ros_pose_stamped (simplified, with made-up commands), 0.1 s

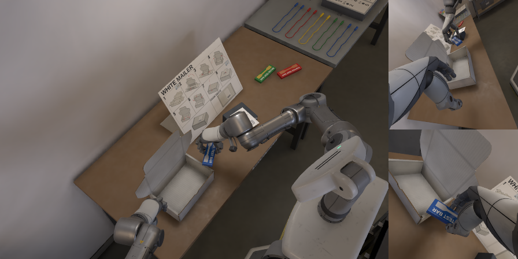R 545 -170 124, 0 0 -100, 93 37 1, 37, tips 14 25 134, 26 78 135, 7 78 135, -11 47 60. L 529 187 162, 1 -6 -100, -32 95 -6, 62, tips 12 -12 134, 26 -90 136, 7 -90 136, -11 -43 71. Base. Camera 96 428 1376, 37 -43 -82, -81 -58 -7
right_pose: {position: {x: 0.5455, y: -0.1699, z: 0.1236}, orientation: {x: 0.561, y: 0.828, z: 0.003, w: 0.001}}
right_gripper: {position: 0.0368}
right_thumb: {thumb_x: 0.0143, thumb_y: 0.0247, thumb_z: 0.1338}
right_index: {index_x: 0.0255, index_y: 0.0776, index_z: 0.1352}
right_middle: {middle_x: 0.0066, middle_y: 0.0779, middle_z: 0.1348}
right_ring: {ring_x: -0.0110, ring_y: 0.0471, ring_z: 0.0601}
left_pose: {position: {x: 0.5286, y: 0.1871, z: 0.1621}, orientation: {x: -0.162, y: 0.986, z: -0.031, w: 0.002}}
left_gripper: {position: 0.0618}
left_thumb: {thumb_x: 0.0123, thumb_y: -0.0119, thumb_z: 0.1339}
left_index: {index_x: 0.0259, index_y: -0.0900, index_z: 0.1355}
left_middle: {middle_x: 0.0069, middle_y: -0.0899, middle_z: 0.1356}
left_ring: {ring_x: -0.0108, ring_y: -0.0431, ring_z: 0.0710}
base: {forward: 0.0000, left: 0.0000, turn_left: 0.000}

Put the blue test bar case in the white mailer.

right_pose: {position: {x: 0.5483, y: -0.1131, z: 0.1220}, orientation: {x: 0.618, y: 0.786, z: 0.000, w: 0.001}}
right_gripper: {position: 0.0222}
right_thumb: {thumb_x: 0.0144, thumb_y: 0.0439, thumb_z: 0.1295}
right_index: {index_x: 0.0246, index_y: 0.0685, index_z: 0.1338}
right_middle: {middle_x: 0.0062, middle_y: 0.0681, middle_z: 0.1318}
right_ring: {ring_x: -0.0110, ring_y: 0.0465, ring_z: 0.0602}
left_pose: {position: {x: 0.5286, y: 0.1872, z: 0.1621}, orientation: {x: -0.161, y: 0.986, z: -0.032, w: 0.002}}
left_gripper: {position: 0.0617}
left_thumb: {thumb_x: 0.0121, thumb_y: -0.0115, thumb_z: 0.1336}
left_index: {index_x: 0.0259, index_y: -0.0898, index_z: 0.1356}
left_ring: {ring_x: -0.0108, ring_y: -0.0430, ring_z: 0.0711}
